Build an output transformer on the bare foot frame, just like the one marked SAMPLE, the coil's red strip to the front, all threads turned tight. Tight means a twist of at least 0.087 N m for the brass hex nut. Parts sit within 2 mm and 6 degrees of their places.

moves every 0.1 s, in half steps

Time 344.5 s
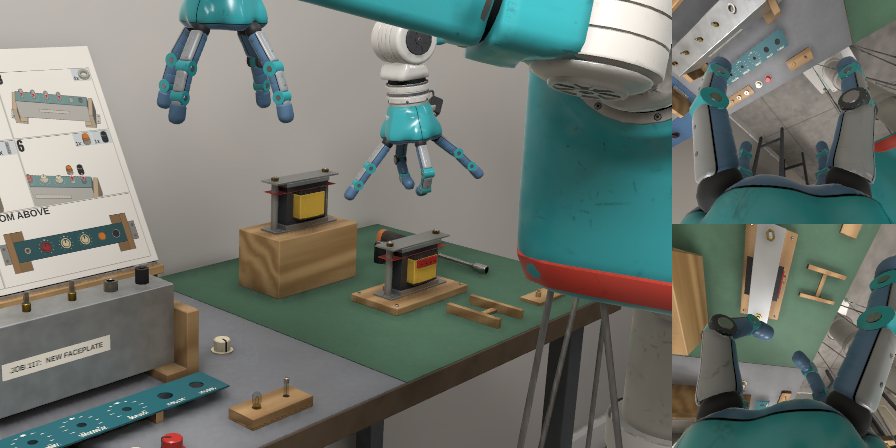C515 R529574585513599501528497404032t500477611i596500608m500523611r404500609e584490614 L472532493500600500548500587127t500573623i573500623m500427623r427500623e470489421

R562476469494452511500t500497500m500503500e558476516
R557480472496456510500t500494500m500506500
R550482473497462508500t500497500m500503500
R540486480499472507500t500494502m500506502
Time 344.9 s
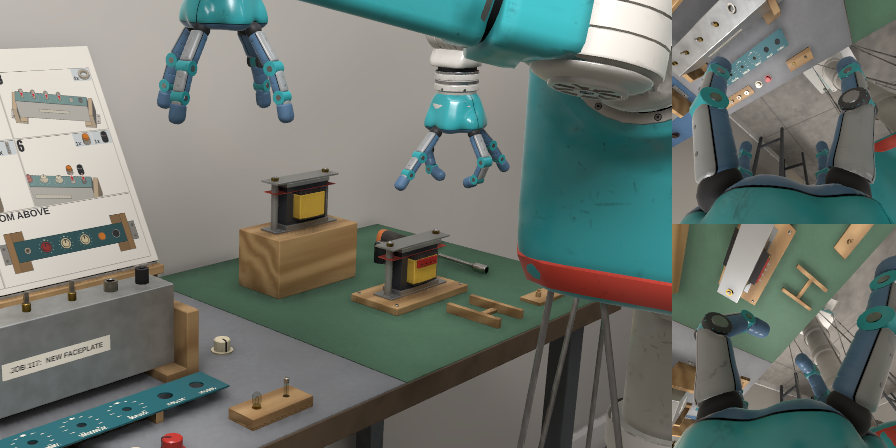C515 R543569578503600501562499421044t500471611i596500608m500528611r404500609e595486617 L472532493500600500548500587127t500573623i573500623m500427623r427500623e470489421

R527490487499480504500t500496502m500505503
R514494492499488501500t500494505m500507505
hold
R501498499500500500500
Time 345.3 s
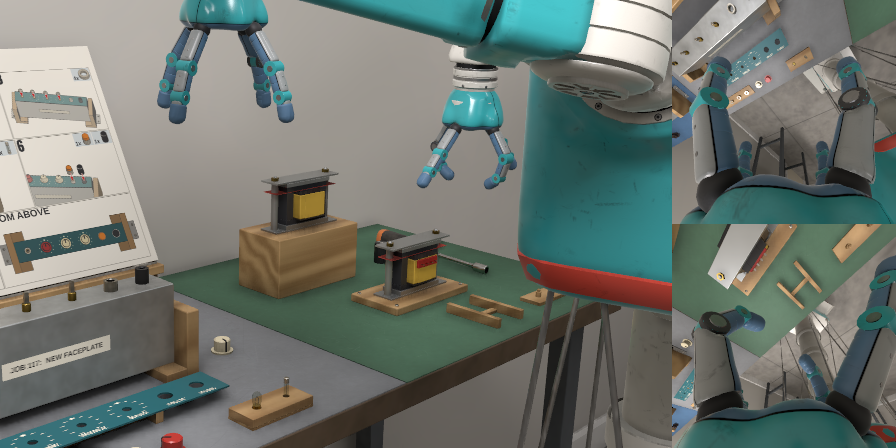C515 R547568576501600500569500428057t500465616i596500608m500535616r404500609e599485617 L472532493499600500549500587127t500573623i573500623m500427623r427500623e470489421

hold
hold
Rm500503503
Rt500498502
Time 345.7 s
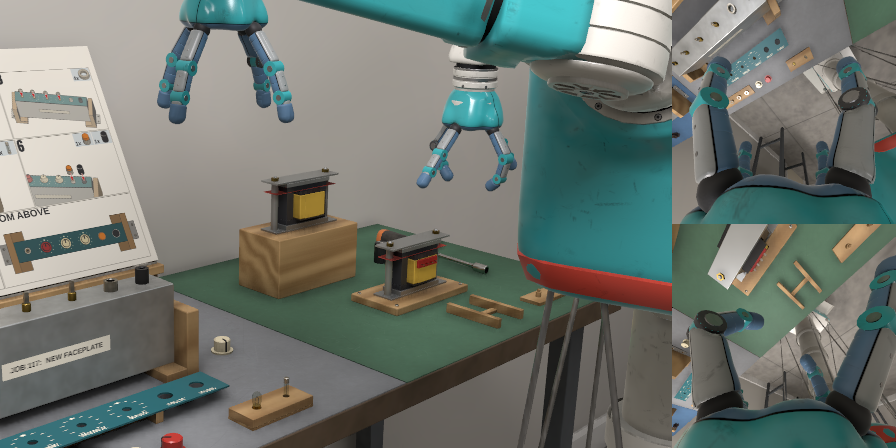C515 R547568576501600500569500428060t500464617i596500608m500538618r404500609e599486617 L472532493499600500549500587127t500573623i573500623m500427623r427500623e470489421

hold
hold
hold
hold
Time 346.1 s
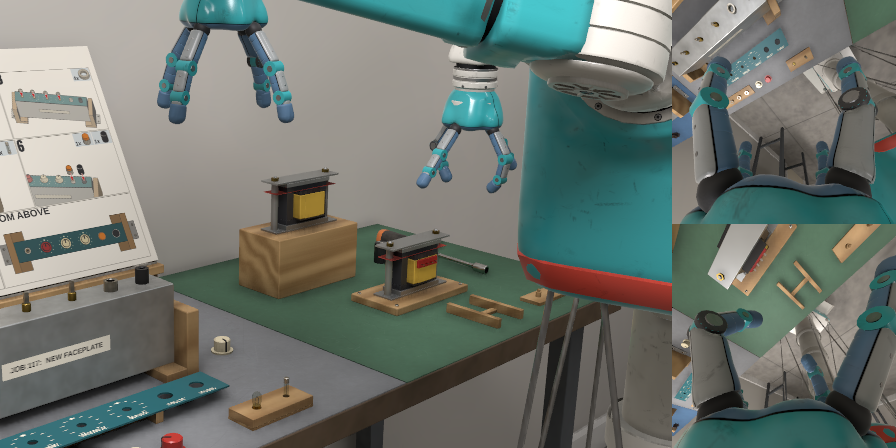C515 R547568576501600500569500428063t500462619i596500608m500539620r404500609e599486617 L472532493499600500548500587127t500573623i573500623m500427623r427500623e470489421

hold
hold
hold
hold
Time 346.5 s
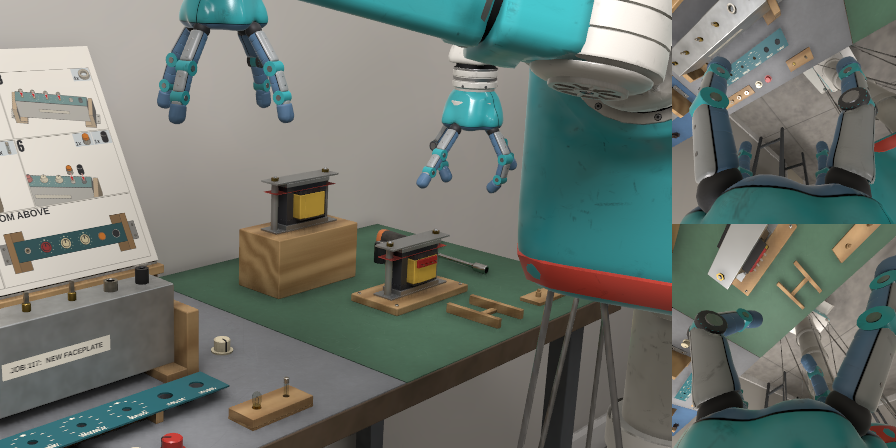C515 R547568576501600500569500428063t500462619i596500608m500539620r404500609e599486617 L472532493499600500548500587127t500573623i573500623m500427623r427500623e470489421

done
